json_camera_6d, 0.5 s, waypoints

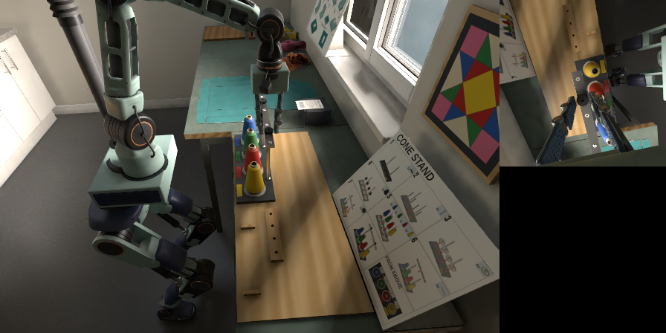R 57 -122 839, 3 74 67, -100 9 -4, 34. Base. Camera 727, -3 -74 -67
{"arm": {"position": [0.057, -0.122, 0.839], "rotation": [0.090, 0.668, -0.739, -0.995, 0.086, -0.044], "gripper": 0.034}, "base": [0.000, 0.000, 0.000]}

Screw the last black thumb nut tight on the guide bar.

{"arm": {"position": [0.057, -0.122, 0.839], "rotation": [-0.511, 0.589, -0.627, -0.859, -0.322, 0.398], "gripper": 0.023}, "base": [0.000, 0.000, 0.000]}
